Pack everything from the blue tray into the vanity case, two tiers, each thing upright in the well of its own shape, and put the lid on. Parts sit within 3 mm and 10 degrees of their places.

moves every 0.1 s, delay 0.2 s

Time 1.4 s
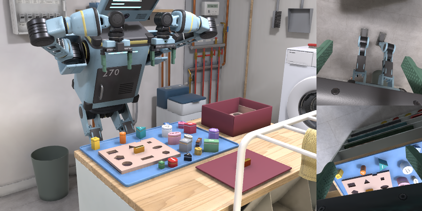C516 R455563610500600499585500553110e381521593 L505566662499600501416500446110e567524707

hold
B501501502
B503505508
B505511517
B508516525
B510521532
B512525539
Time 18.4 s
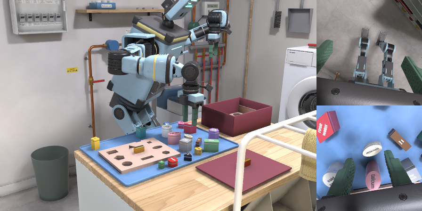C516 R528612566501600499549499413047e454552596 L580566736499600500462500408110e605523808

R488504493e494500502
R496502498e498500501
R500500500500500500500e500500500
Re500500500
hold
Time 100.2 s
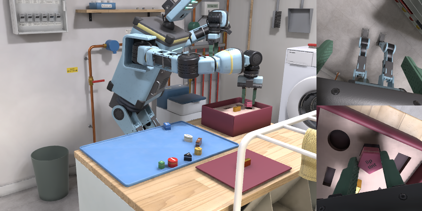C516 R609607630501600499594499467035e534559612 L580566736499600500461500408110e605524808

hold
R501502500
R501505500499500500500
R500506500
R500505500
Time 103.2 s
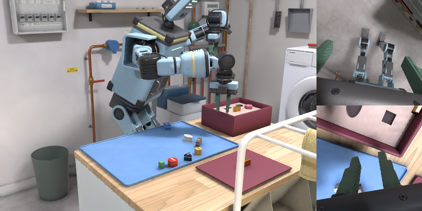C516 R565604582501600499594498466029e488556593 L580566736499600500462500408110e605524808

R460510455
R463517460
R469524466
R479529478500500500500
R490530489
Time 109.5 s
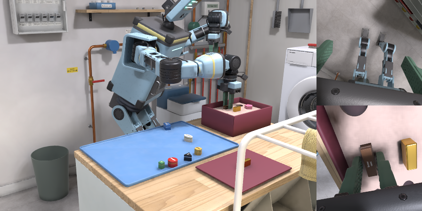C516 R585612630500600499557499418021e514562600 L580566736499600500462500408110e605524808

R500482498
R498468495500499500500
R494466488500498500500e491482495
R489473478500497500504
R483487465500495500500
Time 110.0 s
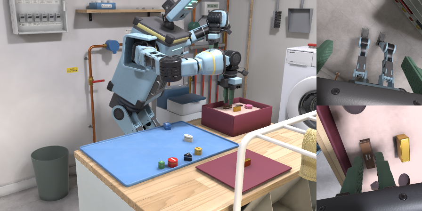C516 R584603629501600499558499418021e512557599 L580566736499600500462500408110e605524808

R478501455500493500505
R475510448500492500500
R473513445500492500504
R473514445500492500500
R473513445500492500507
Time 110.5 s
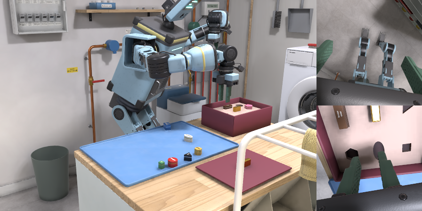C516 R573600606501600499567499426032e495556594 L580566736499600500462500408110e605524808

R473514445500491500500
R474514445499491500500e479497498
R473514445499492500500
R473513445500492500500
R473514445500491500500
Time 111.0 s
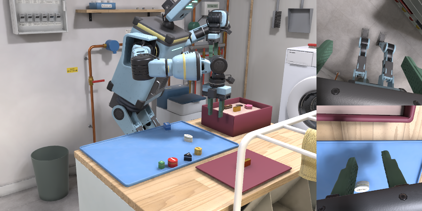C516 R559608576501600500578499437039e481556592 L580566736499600500462500408110e605524808

R474515446499491500500
R474515446499492500500
R475515449499492500500
R480515459499493500500
R487513471500495500500
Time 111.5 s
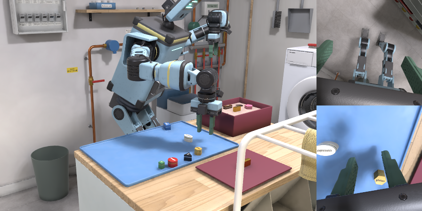C516 R544616547501600500586499450039e481559592 L580566736499600500462500408110e605524808

R494507485
hold
R501500500
hold
R500501500
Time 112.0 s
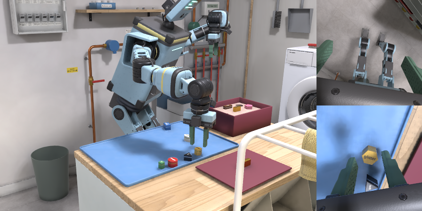C516 R538620536501600500589499455039e485560593 L580566736499600500462500408110e605524808

R500505498499499501500
R499509497499498501500
R500510499500499500500
R500509500
R500508500
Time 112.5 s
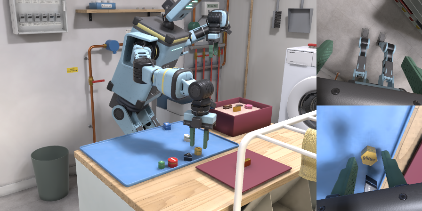C516 R538622535500600499590499456039e486561593 L580566736499600500462500408110e605524808

R500507500
R501504500
hold
hold
R500500500500500500479
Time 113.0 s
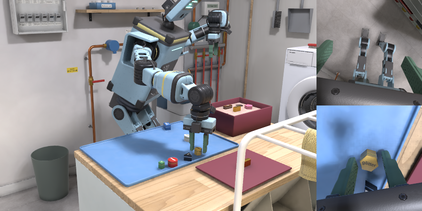C516 R538626535500600499590499456039e487562593 L580566736499600500462500408110e605524808

hold
hold
hold
hold
hold
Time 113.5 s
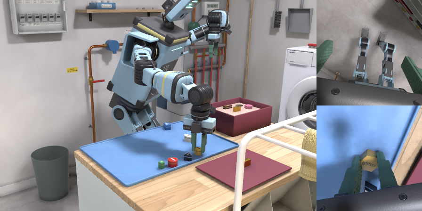C516 R538626535500600499590499456024e487562593 L580566736499600500462500408110e605524808

R502489506500501500500
R505477514500502500500
R510472529500505500500
R514474543500508500500
R517478551500509500500
R519481553501509500500e490492500
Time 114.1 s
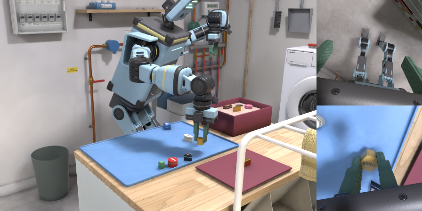C516 R543615547501600498587499450024e479558592 L580566736499600500462500408110e605524808

R519484554501510500500e495493500
R519485555501510500500
R519486556501510500500
R520484556501510500500
R520486555501510500500
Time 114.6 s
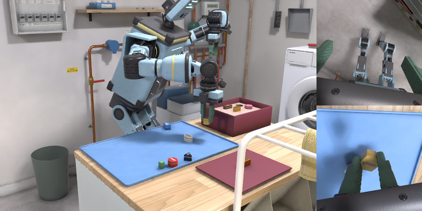C516 R553606576501600499576498435024e477556592 L580566736499600500462500408110e605524808

R520488556501510500500
R520490556501510500500e524498501
R520494555501510500500e528498502
R517501549500509500500e527501503
R513510540500507501500e522505503
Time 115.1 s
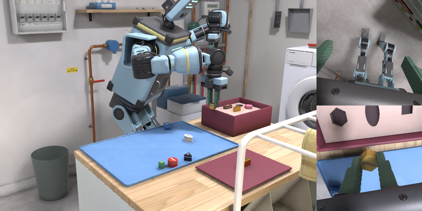C516 R564600606501600499563499422024e488555593 L580566736499600500462500408110e605524808

R509516524501504500500
R504519511501502500500
R501512504
R500504501
hold
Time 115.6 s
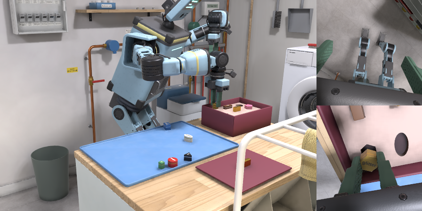C516 R568607618500600500557499418024e495558594 L580566736499600500461500408110e605524808

hold
R501501500
R501504500
R501506500
R501506500
R500505500499500500500
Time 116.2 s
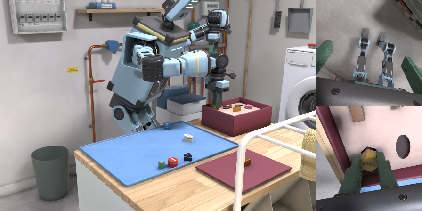C516 R568609618500600499557499418024e495559594 L580566736499600500462500408110e605524808

R500505500
R500505500
R500505500
R500505500
hold
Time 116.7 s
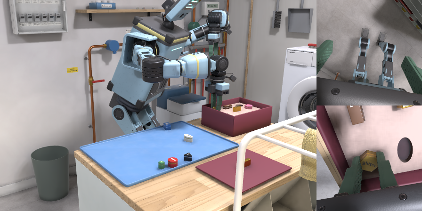C516 R568612618500600499557499418024e495560594 L580566736499600500462500408110e605524808

R500500500
hold
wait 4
R500500500500500500510
R499500499500500500507
hold
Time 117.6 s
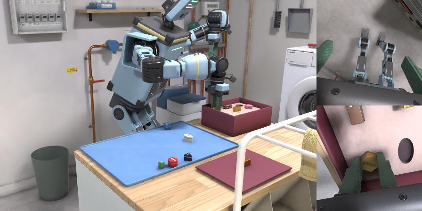C516 R568612618500600499557499418031e495560594 L580566736499600500462500408110e605524808

R499489500
R497475500501498500500
R490471497500494500500
R481477495500488500504
R468491492500481500500
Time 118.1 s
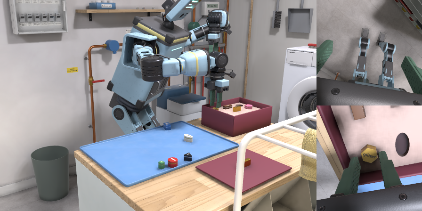C516 R566604618501600499560499420031e493557593 L580566736499600500462500408110e605524808

R457504489500474500504
R450514487500470500500
R447518487501468500500
R446519487501467501500
R446520487500467501500
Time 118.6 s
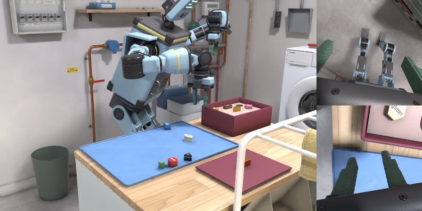C516 R543606612501600500590499457039e468555593 L580566736499600500462500408110e605524808

R447520487500467500500
R448520487500468500500
R455519489500473500500e458489521
R466517492500479501500
R481511495500487500500
